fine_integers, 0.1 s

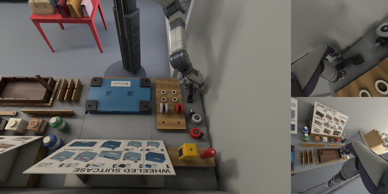R 446 68 465, 0 0 -100, 100 0 0, 96, tips 15 -12 123, 21 106 124, 4 106 125, -13 107 122, -28 104 102. L 114 689 39, 0 1 -100, 53 -84 -1, 34, tips 15 -23 124, 24 -71 125, 6 -72 125, -10 -40 66, -21 -39 60. Base. Camera 618 762 723, -38 -30 -87, -63 78 1
44613,6772,46546,-22213,-22215,0,9600,1493,-1202,12307,2112,10563,12425,394,10632,12533,-1255,10667,12163,-2815,10435,10223,11400,68866,3883,-30102,-8729,27,3379,1500,-2258,12416,2360,-7108,12519,600,-7168,12493,-979,-4020,6632,-2133,-3897,5973,0,0,0

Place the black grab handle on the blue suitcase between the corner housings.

44606,6773,46556,-22214,-22215,0,9600,1492,-1200,12307,2112,10562,12425,393,10631,12533,-1256,10666,12164,-2816,10434,10224,11403,68886,3897,-30102,-8728,27,3003,1499,-2633,12416,2360,-6708,12519,600,-6768,12493,-980,-4021,6638,-2154,-3903,5915,7,-18,1
